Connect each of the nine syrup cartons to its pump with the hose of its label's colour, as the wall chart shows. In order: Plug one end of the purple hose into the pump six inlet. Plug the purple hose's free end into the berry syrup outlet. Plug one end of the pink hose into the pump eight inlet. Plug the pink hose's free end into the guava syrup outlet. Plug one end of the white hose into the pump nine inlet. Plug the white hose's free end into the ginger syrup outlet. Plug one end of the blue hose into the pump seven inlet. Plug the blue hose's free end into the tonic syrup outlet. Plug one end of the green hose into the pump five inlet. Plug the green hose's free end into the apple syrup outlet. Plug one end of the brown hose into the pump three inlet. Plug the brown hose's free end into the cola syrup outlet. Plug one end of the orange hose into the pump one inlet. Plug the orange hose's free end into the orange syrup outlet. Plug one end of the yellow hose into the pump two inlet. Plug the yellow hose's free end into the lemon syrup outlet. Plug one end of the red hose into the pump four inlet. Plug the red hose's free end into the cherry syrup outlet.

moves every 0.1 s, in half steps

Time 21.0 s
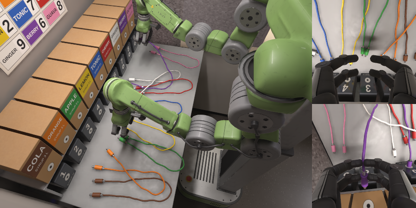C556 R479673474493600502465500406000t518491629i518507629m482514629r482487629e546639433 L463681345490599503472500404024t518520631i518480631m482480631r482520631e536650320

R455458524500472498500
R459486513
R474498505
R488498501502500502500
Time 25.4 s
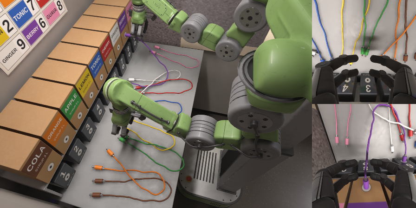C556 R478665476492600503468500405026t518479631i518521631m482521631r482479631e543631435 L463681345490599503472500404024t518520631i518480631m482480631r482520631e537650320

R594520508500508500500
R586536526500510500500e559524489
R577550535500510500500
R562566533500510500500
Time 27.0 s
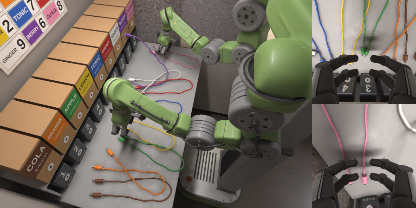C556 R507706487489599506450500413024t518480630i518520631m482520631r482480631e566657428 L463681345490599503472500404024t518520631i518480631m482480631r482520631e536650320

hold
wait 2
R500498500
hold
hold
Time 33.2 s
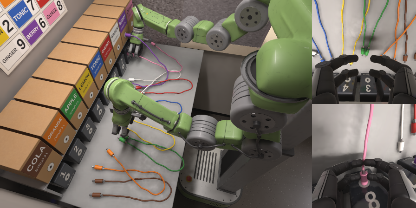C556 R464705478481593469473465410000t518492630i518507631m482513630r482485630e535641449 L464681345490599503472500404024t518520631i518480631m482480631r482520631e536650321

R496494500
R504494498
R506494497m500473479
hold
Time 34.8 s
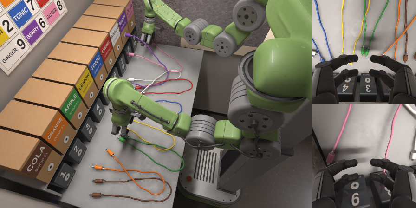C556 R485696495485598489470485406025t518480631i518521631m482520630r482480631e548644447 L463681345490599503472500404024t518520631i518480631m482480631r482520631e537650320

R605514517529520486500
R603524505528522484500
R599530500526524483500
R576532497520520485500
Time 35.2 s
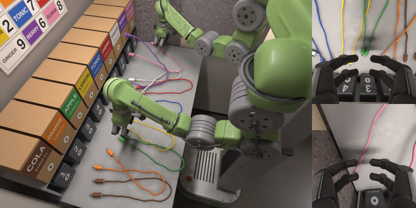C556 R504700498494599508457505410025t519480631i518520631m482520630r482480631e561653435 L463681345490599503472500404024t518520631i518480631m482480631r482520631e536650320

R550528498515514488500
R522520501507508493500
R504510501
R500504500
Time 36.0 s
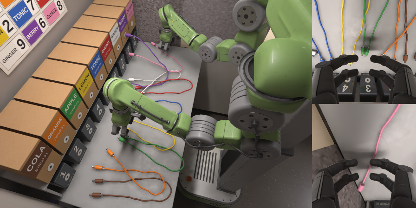C556 R513705498501599517450515415025t519480631i518520631m482520630r482480631e564657431 L463681345490599503472500404024t518520631i518480631m482480631r482520631e536650320

R486490500496522515500t500506497i500490496m500490496r500510496
R484486498494530519500t500502499i500497499m500498499r500503499
R482484498495532521500t500507498i500490496m500490496r500510496
R486486498496526519500t500499502i500503502m500503502r500497502
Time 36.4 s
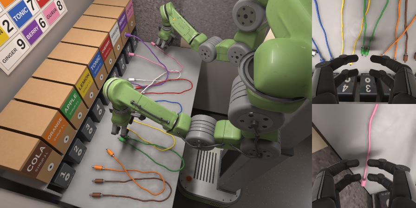C556 R509703498492599514432505427015t519484629i518514628m482515628r482486628e564657432 L463681345490599503472500404024t518520631i518480631m482480631r482520631e536650320

R492492497498518512500
R496498499499510506500m500505503
R496502502
hold
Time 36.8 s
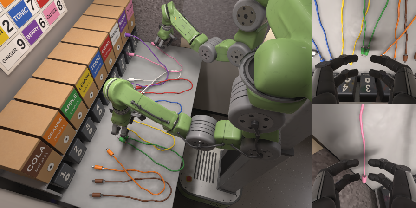C556 R507703498487598514426500433018t519483631i518517630m482517630r482483630e564658433 L463681345490599503472500404024t518520631i518480631m482480631r482520631e536650320

Re503484496
hold
hold
R495524505
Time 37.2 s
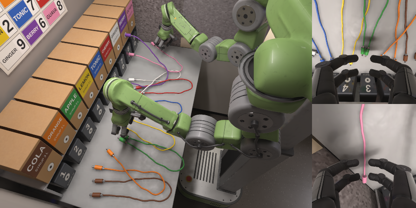C556 R507703498487598514426500433019t519482631i518517630m482517630r482483630e564657432 L463681345490599503472500404024t518520631i518480631m482480631r482520631e536650320

R487550512
R489556509
R495544505t500504500i500498500m500498500r500502500
R500526500t500506500i500496500m500495500r500505500
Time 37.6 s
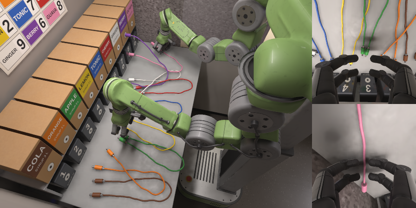C556 R505713500488598513426500433019t519483631i518517630m482517630r482483630e563660434 L463681345490599503472500404024t518520631i518480631m482480631r482520631e536650320

Rt500506500
Rt500504500i500496500m500495500r500505500
R501498496t500503500i500496500m500495500r500505500
Rt500503500i500496500m500495500r500505500
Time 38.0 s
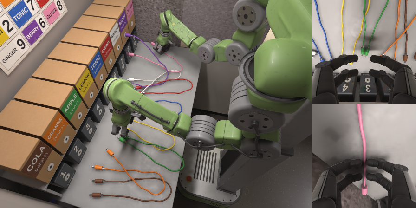C556 R505715500487598514426500433007t519489631i518512630m482511630r482489630e563660434 L463681345490599503472500404024t518520631i518480631m482480631r482520631e536650320

Rt500503499i500496500m500495500r500505500
Rt500504500i500496500m500495500r500505500
Rt500504500i500496500m500496500r500504500
Rt500504500i500495500m500495500r500505500
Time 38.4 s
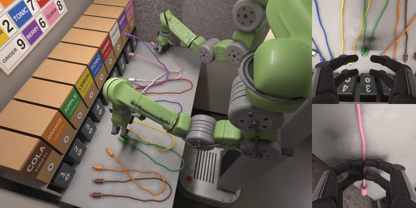C556 R505715500487598514426500433000t519493631i518509631m482507631r482493631e563660434 L463681345490599503472500404024t518520631i518480631m482480631r482520631e536650320

Rt500505500m500494500r500506500
Rt500500499i500499499m500494499r500506499
Rt500505496i500492495m500492495r500508495
R501500496500498500500t500513490i500481487m500481485r500519485
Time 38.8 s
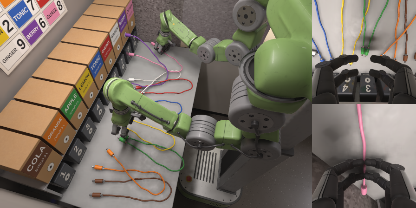C556 R505715500487598514426500433000t519493631i518509631m482506633r482494633e563660434 L463681345490599503472500404024t518520631i518480631m482480631r482520631e536650320

R504492483500488502500t500519485i500472478m500473475r500527475
R504486467500476502500t500521483i500470475m500471473r500529473
R505486461502464500500
R507494459502456500500m500472475r500528475
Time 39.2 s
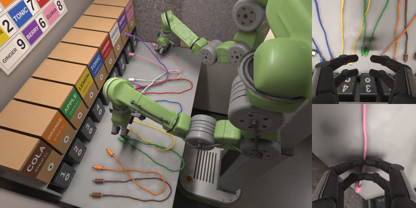C556 R505713495485598512438500421000t519494632i518509631m482505631r482495631e566661430 L463681345490599503472500404024t518520631i518480631m482480631r482520631e536650320

R505500463500464500500
R502502471500478500500
R502502484500490500500
R501500494
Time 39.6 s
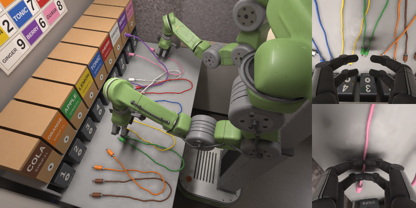C556 R506714489483598509454501411000t519494632i518509631m482505631r482495631e568662426 L463681345490599503472500404024t518520631i518480631m482480631r482520631e536650320

R502498498498500500500
hold
hold
R502496500t500520483i500471476m500473476r500528476
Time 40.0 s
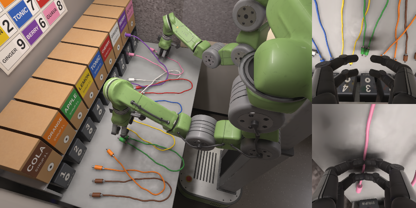C556 R506714489483598508454500411000t519494632i518509631m482505631r482495631e568662427 L463681345490599503472500404024t518520631i518480631m482480631r482520631e536650320

Rt500513488i500479483m500481484r500519484
Rt500498496i500496494m500499495r500501495
R500498498t500488499i500510499m500514500r500486500
Rt500486500i500513500m500515501r500485501
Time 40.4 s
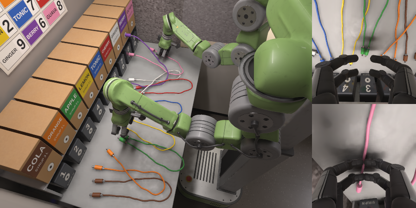C556 R506713489483598508454500411002t519490629i518508629m482507629r482493629e568661427 L463681345490599503472500404024t518520631i518480631m482480631r482520631e536650320

Rt500487501i500514502m500513502r500487502
Rt500495500i500507501
Ri500502500
Rt500501500
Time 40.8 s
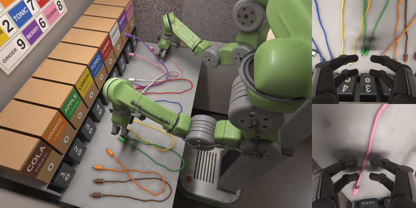C556 R506713489483598508454500411026t519479630i518521631m482519631r482480631e568661427 L463681345490599503472500404024t518520631i518480631m482480631r482520631e536650320

R498498502500502500500t500499500i500501500m500502500r500498500
R488500514497512494500t500498500i500502500m500503500r500497500
R475504525495520491500m500503500
R469504530495522491500
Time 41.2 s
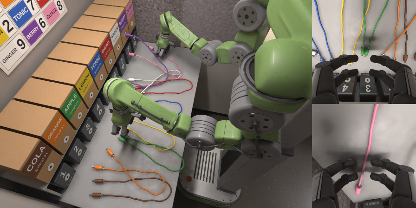C556 R503714492487599507447500415029t519478630i518522631m482522631r482478631e563660431 L463681345490599503472500404024t518520631i518480631m482480631r482520631e536650320

R469502530495520493500
R469500528497518494500
R471500526498514496500
R473500524498508498500
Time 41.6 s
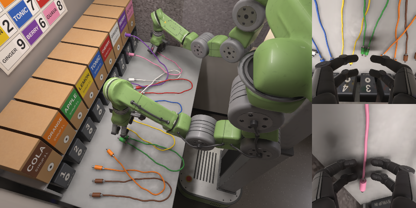C556 R497715498493600505437500422029t519477630i518523631m482523631r482477631e554655440 L463681345490599503472500404024t518520631i518480631m482480631r482520631e536650320

R476500521500504500500t500505500i500496500m500496500r500504500
R487500510t500506500i500495500m500495500r500505500
R498500502i500495500m500495500r500505500
R504500498t500503500i500495500m500495500r500506500
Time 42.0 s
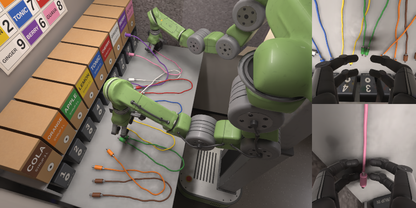C556 R493715501494600505435500424021t519482630i518519631m482519631r482481631e551653443 L463681345490599503472500404024t518520631i518480631m482480631r482520631e537650320

Rt500502500i500495500m500495500r500505500
R502498498i500495500m500495500r500505500
Rt500503500i500495500m500495500r500503500
Rt500503500i500495500m500500499r500500499
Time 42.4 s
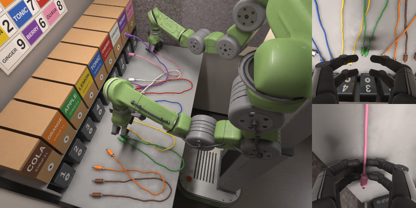C556 R493715501493600505435500424013t519485630i518513631m482515631r482485632e551654443 L463681345490599503472500404024t518520631i518480631m482480631r482520631e536650320

Rt500504500i500495500r500500499
Rt500504500i500495500m500501499
Rt500504500i500495500
Rt500504500i500495500
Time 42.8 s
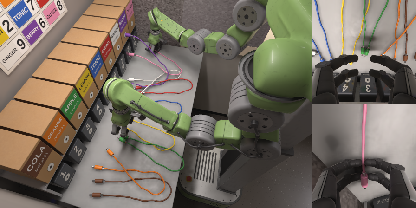C556 R493716501493600505435500424004t519489631i518509631m482516631r482484631e551654443 L463681345490599503472500404024t518520631i518480631m482480631r482520631e536650320

Rt500504500i500494499
Rt500505499i500493499
Rt500501498i500496497m500498499r500503498
Rt500509493i500484489m500486493r500515492
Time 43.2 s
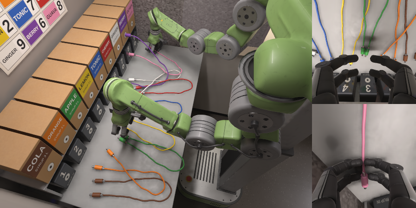C556 R493715501494600505435500424002t519490632i518508633m482516631r482484631e551653443 L463681345490599503472500404024t518520631i518480631m482480631r482520631e536650320

Rt500516487i500475480m500476485r500525484
R502494498t500520485i500471475m500472480r500528480
R502468498
R502440498500498500500
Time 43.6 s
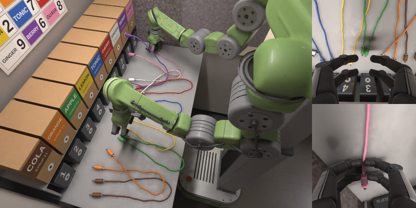C556 R493713501494600505435500424000t519491630i518507631m482513629r482486630e551653443 L463681345490599503472500404024t518520631i518480631m482480631r482520631e536650320

R500416498500494500500
R498406498500488498500
R496400497500480498500
R494400497500472498500
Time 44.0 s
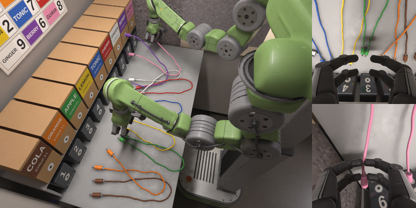C556 R493697501493600505440500420000t519491630i518507631m482513629r482486630e550646444 L463681345490599503472500404024t518520631i518480631m482480631r482520631e536650320

R488400498500466500500
R482402498500462500500
R468414502500464498500
R454432506498470498500
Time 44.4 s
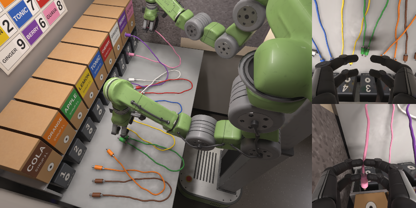C556 R489676501492600504462500407000t519491630i518507631m482513629r482486630e546634447 L463681345490599503472500404024t518520631i518480631m482480631r482520631e536650320

R453462508498482498500
R461486507500494500500
R476498503
R490498501
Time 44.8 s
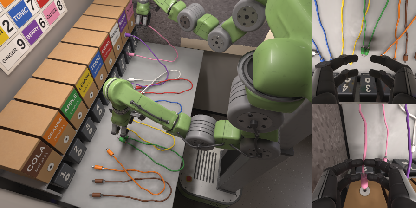C556 R479670503493600502473500404000t519491630i518507631m482513629r482486630e539627451 L463681345490599503472500404024t518520631i518480631m482480631r482520631e537650320

hold
hold
hold
hold
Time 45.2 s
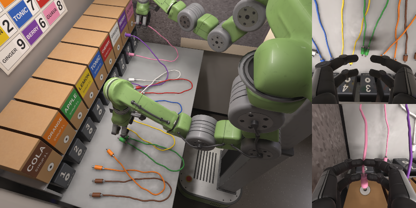C556 R479670503493600502473500404000t519491630i518507631m482513629r482486630e538627451 L463681345490599503472500404024t518520631i518480631m482480631r482520631e537650320

hold
R498500496500502496500
R498502496497504492500
R496500497
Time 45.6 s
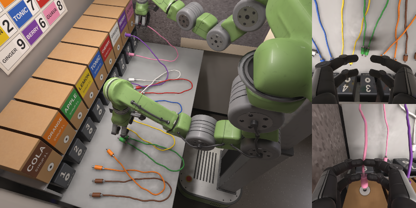C556 R478670503495600501472500404000t519491630i518507631m482513629r482486630e537625452 L463681345490599503472500404024t518520631i518480631m482480631r482520631e537650320

R496498499500500498500
R494498499
R492498501
R492498501
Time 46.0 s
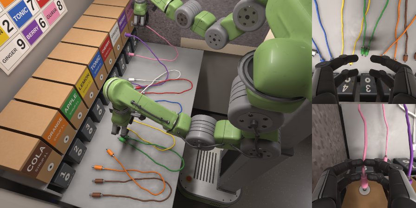C556 R476670504497600501471500404000t519491630i518507631m482513629r482486630e535624453 L463681345490599503472500404024t518520631i518480631m482480631r482520631e537650320

R490498501
R490498499
R488496501
R486496502
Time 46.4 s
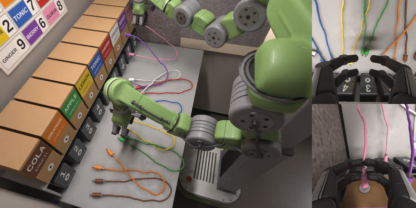C556 R475670504497600501471500404000t519491630i518507631m482513629r482486630e533623454 L463681345490599503472500404024t518520631i518480631m482480631r482520631e537650320

R484498502
R482496502
R480494502
R482496502
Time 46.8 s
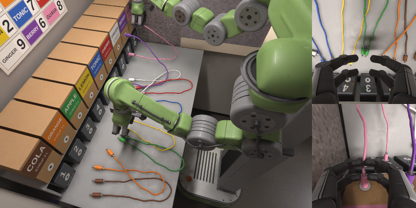C556 R473670505497600500471499404000t519491630i518507631m482514630r482487630e532622455 L464681345490599503472500404024t518520631i518480631m482480631r482520631e536650320

hold
R498496498
R503496496
R503496496
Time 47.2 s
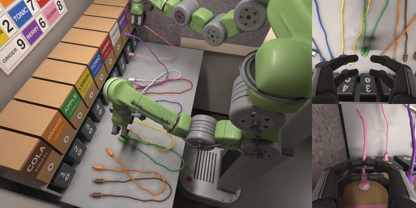C556 R473670505496600501471500404000t519491630i518507631m482513630r482486630e532622454 L463681345490599503472500404024t518520631i518480631m482480631r482520631e536650320

R503496496
hold
hold
hold
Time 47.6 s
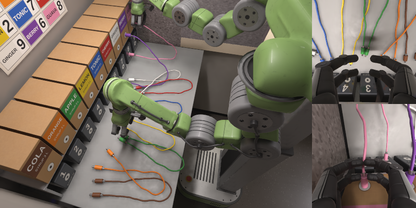C556 R473670505496600501471500404000t519491630i518507631m482513630r482486630e532623454 L463681345490599503473500404024t518520631i518480631m482480631r482520631e536650320

Rm500474481
R503498496t499513490i500479483m500479486r500522486
R505498495t499500497i500496494m500493495r500508495
R507494495t500490500i500511499m500505500r500496500
R525476491t500488501i500514500m500507501r500493501
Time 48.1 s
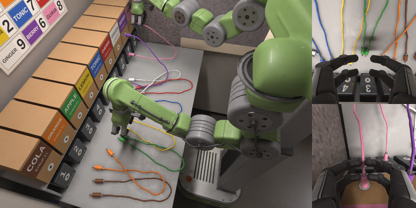C556 R474670504497600501471500404008t518487629i518511629m482515629r482485630e533623454 L463681345490599503472500404024t518520631i518480631m482480631r482520631e537650320

R548458482500498500500t500488501i500515500m500508501r500493501
R570462467500496502500t500495501i500508501m500505501r500495501
R580482450498494502500t500499500i500502500m500502500r500499500
R557496422498494500500t500502500
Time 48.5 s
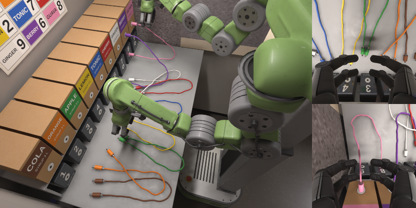C556 R486664498494600501474500404027t518479631i518521630m482521630r482479630e544625447 L463681345490599503472500404024t518520631i518480631m482480631r482520631e537650320

R522500401498494500500m500499500
R494504390498494500500t500501500
R480506390496494500500
R476508390496492500500
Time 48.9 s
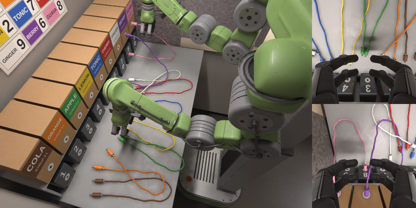C556 R486665473492600500478499402025t518480630i518521630m482520630r482480630e549630434 L463681345490599503472500404024t518520631i518480631m482480631r482520631e536650320

R478512392496492500500
R479520394496494500500
R479530398498494502500
R483552411498492502500e508544465
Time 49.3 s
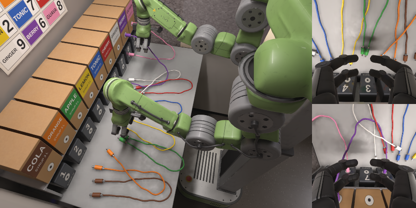C556 R481669454491600499483498402025t518480630i518520630m482520630r482480630e551636424 L463681345490599503472500404024t518520631i518480631m482480631r482520631e536650320

R487574431496492502500e513552474 Le496500500
R493592459497494504500
R498600480497494504500
R500604482499494504500
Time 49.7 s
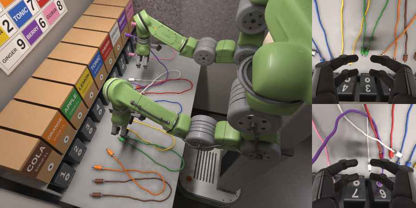C556 R478691443490599497488496401025t518480630i518520630m482520630r482480630e554649420 L463681345490599503472500404024t518520631i518480631m482480631r482520631e536650320

R499596474499494504500
R498572468
R499546472
R498526484500498502500
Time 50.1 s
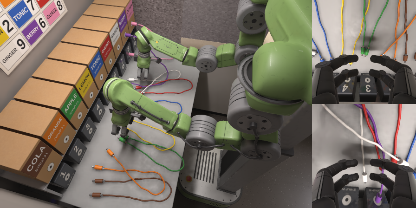C556 R478705437489599496491495401025t518480630i518520630m482520630r482480630e557658417 L463681345490599503472500404024t518520631i518480631m482480631r482520631e536650320

R495512495
hold
hold
hold
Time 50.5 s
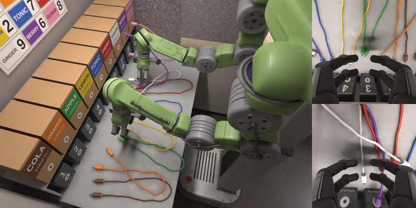C556 R477706437488599496492495400025t518480630i518520630m482520630r482480630e557658417 L463681345490599503472500404024t518520631i518480631m482480631r482520631e536650320

hold
R482506500502500502500
R462514503506498501500
R452524506506496501500
